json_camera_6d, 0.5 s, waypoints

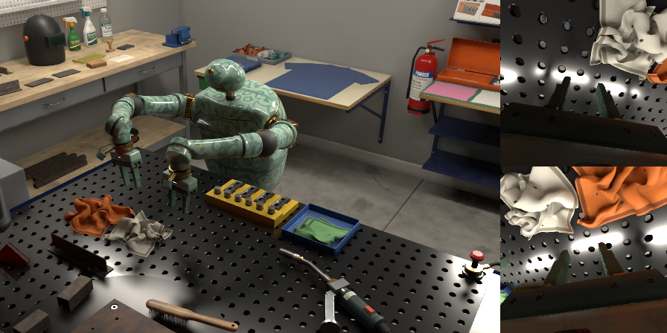R -412 58 1821, 14 92 36, -77 -13 63, 50. L -234 131 1710, -9 86 51, -83 -35 44, 44. Base. Camera 1026, 1 -88 -47
{"right": {"position": [-0.412, 0.058, 1.821], "rotation": [-0.626, 0.365, -0.689, -0.768, -0.133, 0.627], "gripper": 0.050}, "left": {"position": [-0.234, 0.131, 1.710], "rotation": [-0.557, 0.379, -0.739, -0.826, -0.353, 0.441], "gripper": 0.044}, "base": [0.000, 0.000, 0.000]}

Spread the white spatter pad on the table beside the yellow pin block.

{"right": {"position": [-0.403, 0.064, 1.813], "rotation": [-0.564, 0.381, -0.733, -0.811, -0.086, 0.579], "gripper": 0.050}, "left": {"position": [-0.259, 0.129, 1.719], "rotation": [-0.560, 0.378, -0.737, -0.822, -0.368, 0.436], "gripper": 0.044}, "base": [0.000, 0.000, 0.000]}
